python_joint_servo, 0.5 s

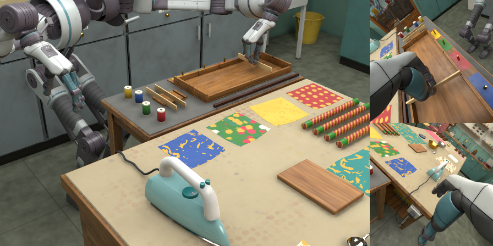R joints 29 82 39 112 83 -86 17, 603 -574 188, 0 0 -100, 100 0 0, 119, tips 21 -14 152, 30 130 154, 6 130 155. L joints 116 51 -65 84 110 -98 -70, 761 299 60, 3 13 -99, 29 95 13, 0, tips 21 -47 152, 29 -67 154, 6 -67 155. Torso joints 275. Base. Camera 1597 -1317 808, -51 69 -51, 80 60 0
right.servo_j([0.501, 1.437, 0.677, 1.950, 1.441, -1.506, 0.294])
right.gripper.move(0.119)
right.move_thumb(0.021, -0.014, 0.152)
right.move_index(0.030, 0.130, 0.154)
right.move_middle(0.006, 0.130, 0.155)
left.servo_j([2.028, 0.888, -1.138, 1.474, 1.927, -1.703, -1.224])
left.gripper.move(0.000)
left.move_thumb(0.021, -0.047, 0.152)
left.move_index(0.029, -0.067, 0.154)
left.move_middle(0.006, -0.067, 0.155)
torso.move(0.275)
base.move(0.000, 0.000, 0.000)

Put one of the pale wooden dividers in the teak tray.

left.servo_j([2.018, 0.889, -1.138, 1.476, 1.922, -1.696, -1.228])
left.move_thumb(0.024, -0.068, 0.144)
left.move_index(0.029, -0.054, 0.148)
left.move_middle(0.006, -0.060, 0.150)
